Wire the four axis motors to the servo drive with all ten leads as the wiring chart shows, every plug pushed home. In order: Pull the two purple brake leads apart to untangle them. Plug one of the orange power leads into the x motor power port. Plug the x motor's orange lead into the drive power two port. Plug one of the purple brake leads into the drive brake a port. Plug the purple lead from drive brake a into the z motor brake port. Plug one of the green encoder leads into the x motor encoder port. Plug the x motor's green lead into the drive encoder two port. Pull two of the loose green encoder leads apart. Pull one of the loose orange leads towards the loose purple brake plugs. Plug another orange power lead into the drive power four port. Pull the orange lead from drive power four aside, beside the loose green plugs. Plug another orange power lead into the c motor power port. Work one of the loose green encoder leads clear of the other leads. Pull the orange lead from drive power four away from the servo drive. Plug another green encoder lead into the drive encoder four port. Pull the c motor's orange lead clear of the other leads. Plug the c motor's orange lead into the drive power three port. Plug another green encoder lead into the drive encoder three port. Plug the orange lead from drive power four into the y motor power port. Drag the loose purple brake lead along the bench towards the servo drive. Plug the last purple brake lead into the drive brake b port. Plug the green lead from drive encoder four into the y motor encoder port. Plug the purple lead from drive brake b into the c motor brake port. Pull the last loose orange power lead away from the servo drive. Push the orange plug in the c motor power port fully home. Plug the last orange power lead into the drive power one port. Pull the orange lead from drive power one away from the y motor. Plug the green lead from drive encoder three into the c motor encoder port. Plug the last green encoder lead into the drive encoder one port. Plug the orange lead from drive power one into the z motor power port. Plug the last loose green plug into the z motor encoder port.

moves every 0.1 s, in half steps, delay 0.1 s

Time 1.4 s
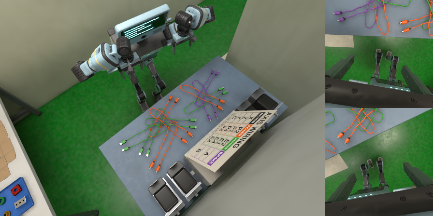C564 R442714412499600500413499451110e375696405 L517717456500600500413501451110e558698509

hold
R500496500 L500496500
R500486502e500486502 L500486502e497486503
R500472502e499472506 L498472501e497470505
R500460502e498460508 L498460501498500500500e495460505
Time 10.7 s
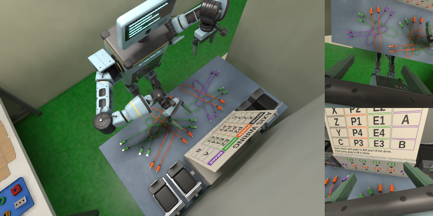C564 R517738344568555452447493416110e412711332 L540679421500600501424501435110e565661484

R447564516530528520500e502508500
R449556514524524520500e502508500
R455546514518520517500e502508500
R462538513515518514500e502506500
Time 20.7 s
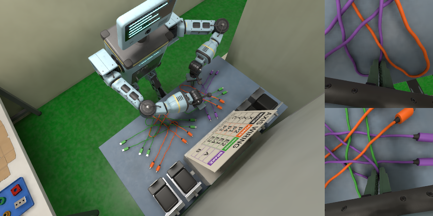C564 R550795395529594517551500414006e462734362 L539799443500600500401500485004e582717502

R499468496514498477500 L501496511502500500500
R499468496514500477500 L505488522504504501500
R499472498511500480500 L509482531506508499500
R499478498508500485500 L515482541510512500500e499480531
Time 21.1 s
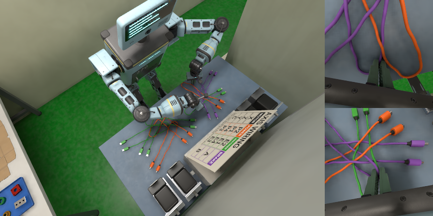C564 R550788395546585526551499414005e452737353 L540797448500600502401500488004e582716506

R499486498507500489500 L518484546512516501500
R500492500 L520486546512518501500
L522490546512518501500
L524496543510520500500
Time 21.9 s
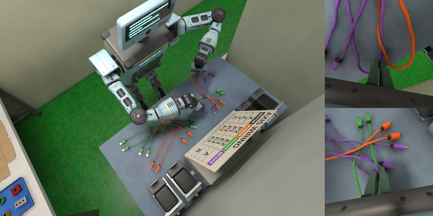C564 R549786394549582529551500414005e450738352 L551795466502599514402500517004e577713525

L529514534500522500500
R500500498 L521510524500516500500
L515506516500510500500
hold
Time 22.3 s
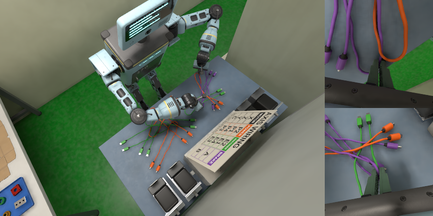C564 R549786394549582529551500414005e450738352 L555798472504599513405500530004e574714533

hold
L500500500
hold
hold
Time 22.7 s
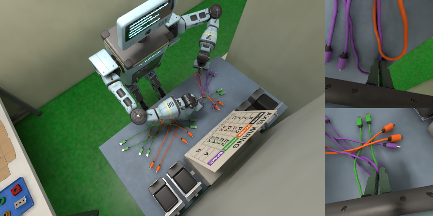C564 R550786394549582529551500414005e450738352 L556798472504599513405500530004e574714533

hold
hold
hold
hold
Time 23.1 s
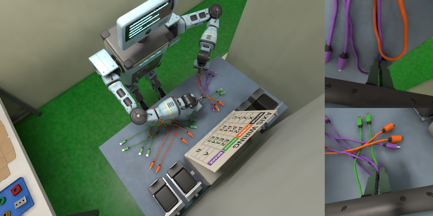C564 R550786394549582529551500414005e450738352 L556798472504599513405500530004e574714533

hold
hold
hold
hold
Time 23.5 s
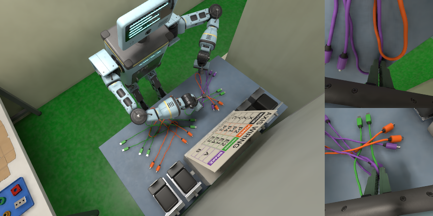C564 R549786394549582529551500414005e450738352 L555798472504599513405500530004e574714533

L502494500
L502484500502500499500
L503470503504500499500
L505462503504502499500
L507456504504500499500
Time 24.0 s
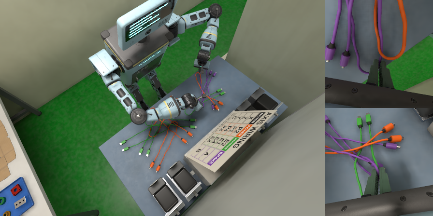C564 R550786394549582529551500414005e450738352 L556794472504599515405500530004e574713534

L507452504507500498500
L509452504507500498500
L509452506
L509452506504498499500
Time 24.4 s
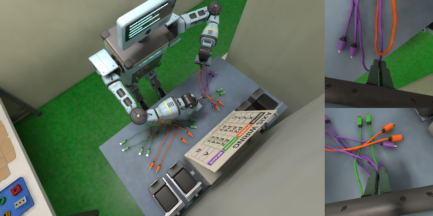C564 R549786394549582529551500414005e450738352 L558784473506598518405500531004e573711536

L509452506504498499500
L509452504504498499500
L509454506
L509454506502496500500
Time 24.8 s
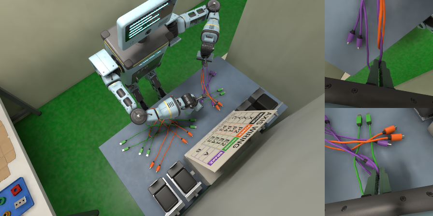C564 R550786394549582529551500414005e450738352 L560772474507598521404500529004e571709538

L507452506504496501500
L509452506504498499500
L509452506502498499500
L509454506502496499500
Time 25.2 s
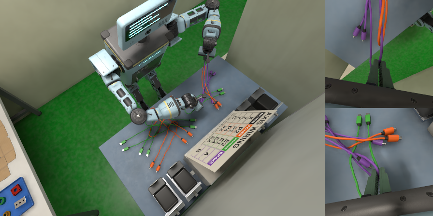C564 R550786394549582529551500414005e450738352 L562763476506597523404500528004e571708539

L509458506
L505468503504498501500
L503480503
L501490502
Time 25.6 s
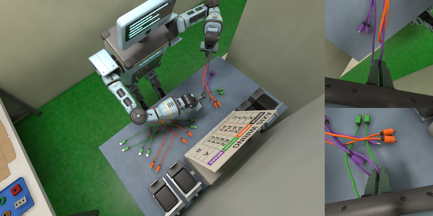C564 R550786394549582529551500414005e450738352 L564754477506597525403499525004e571707539

hold
hold
hold
hold
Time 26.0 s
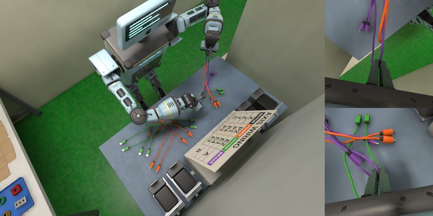C564 R550786394549582529551500414005e450738352 L564753477506597525403499525004e571707539

hold
L500500500
hold
hold
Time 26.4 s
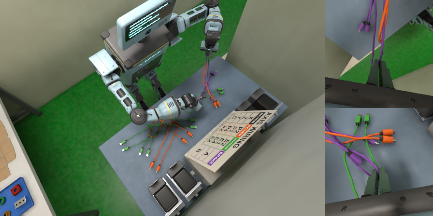C564 R550786394549582529551500414005e450738352 L564753477506597525403499525004e571707539

hold
hold
hold
hold
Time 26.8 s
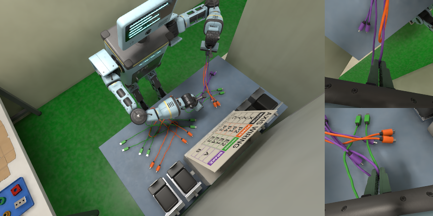C564 R550786394549582529551500414005e450738352 L564753477506597525403499525004e571707539

hold
R500496500500500498500 L503496503498500500500
R502492500503500497500 L507492506
R504486501503500495500 L512484509494500501500
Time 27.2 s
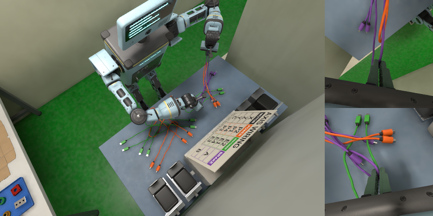C564 R550786394550582529551499414005e449738352 L564752477506597524403500525004e570707540

R504482501503500495500 L516478510491500502500
R504478501504500493500 L519476513491500502500
R504480499504498493500 L521476515491500502500
R504486499503500495500 L521474515491500502500
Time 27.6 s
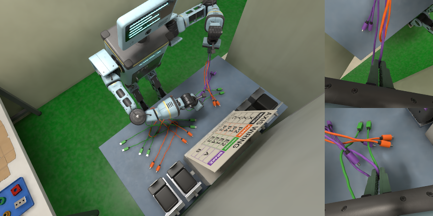C564 R551782395554578531551500414005e448738351 L568748480505598518403500526004e566709546

R502490499503500497500 L519474515491500502500
L519476515491500504500
L521476515491500504500
L521476514491500502500
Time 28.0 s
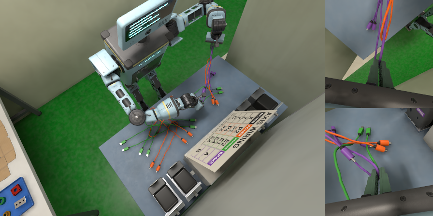C564 R551780395555577533551500414006e448738351 L572743483502599511403499526004e563710551

L518478513491500502500
L512482509494500501500
L509488506
L505494503
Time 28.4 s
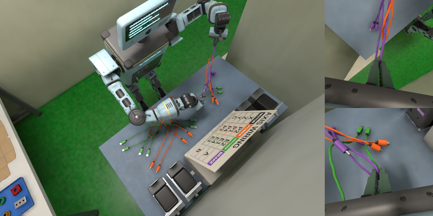C564 R551780395555577533551500414006e448738351 L576738485501600505403500526004e561711553

L502498500500500500500
hold
hold
hold
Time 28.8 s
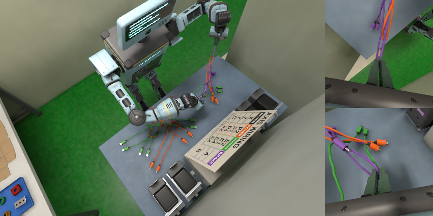C564 R551780395555577533551500414006e448738351 L576738485501600505403500526004e561711553

L501496502
L503492505
L507484506
L510480509
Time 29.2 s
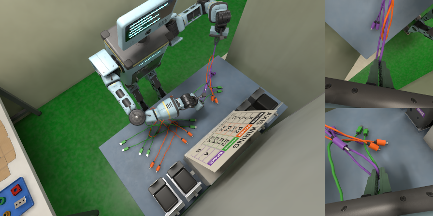C564 R551780395555577533551500414006e448738351 L577737486501600505403500526004e561711553

Re502500500 L512478511e497490503
L514478512e493484504
Re500498500 L512478509e495478505
L512476509e493476502
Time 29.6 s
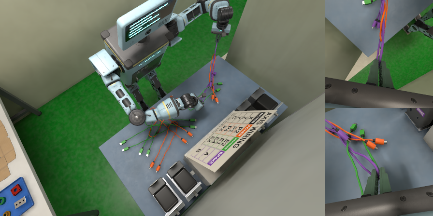C564 R551780395555577533551500414006e448738351 L579732488501600505403500526004e560708553

L512476509500500500500e493476504
L514474510e492476506
L514476510e492476506
L512478509e495482503
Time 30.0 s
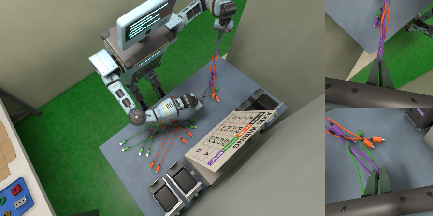C564 R551780395555577533551500414006e448738351 L582727490501600505403499526004e559702554

R500500500 L512478511e496482501
L510478509e495482503
L509482506e498486500
L505488505e498492501
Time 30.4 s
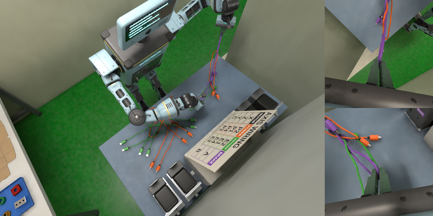C564 R551780395555577533551500414006e448738351 L585723492501600505403499526004e558699555

hold
hold
L500500500
hold
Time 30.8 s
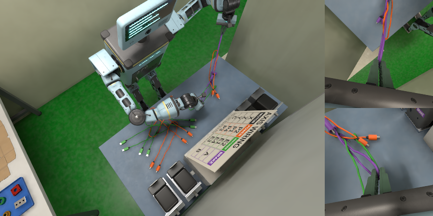C564 R551780395555577533551500414006e448738351 L585722492501600505403500526004e558699555

hold
hold
hold
hold
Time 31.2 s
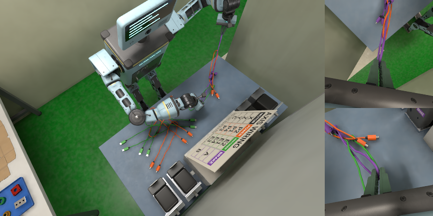C564 R551780395555577533551500414006e448738351 L585722492501600505403500526004e558699555

hold
L502494500e498494501
L502488500e498488500
L504478499e499482498
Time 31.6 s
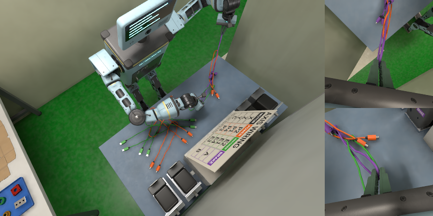C564 R551780395555577533551500414006e448738351 L585721492501600505403500526004e558697554

L506470499e497472497
L506468501e497472495
L506464501e495466495
L506464499e491460496
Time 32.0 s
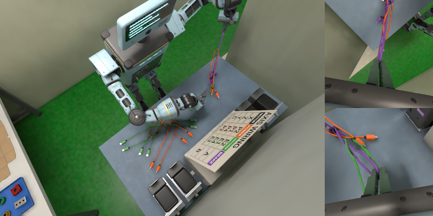C564 R551780395555577533551500414006e448738351 L586716492501600505403499525004e557693554

L508464500e482448498
L508464500e478442497
L506462501e474442496
L506464501e473442493
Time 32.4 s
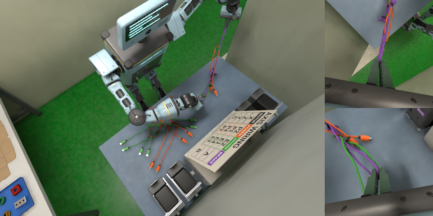C564 R551780395555577533551500414006e448738351 L588708492500600505403499525004e554682553

L506466499e474446489
L508464500e474446489
L506468499e474452487
L504476501e478462490
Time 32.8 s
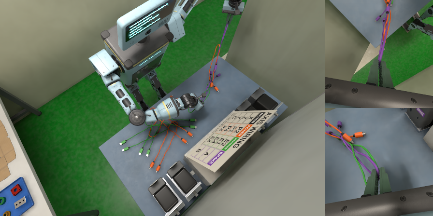C564 R551780394555577533551500414006e448738351 L590699492501600505403499525004e547667550

L502486500e485476492
L502490500498500500500e493488496
hold
hold
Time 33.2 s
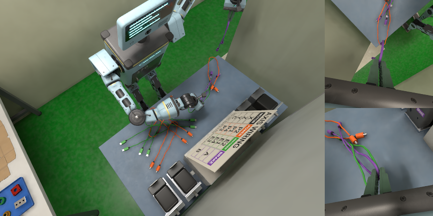C564 R551780395555577533551500414006e448738351 L590697492501600505403499525004e545664549

hold
hold
hold
hold
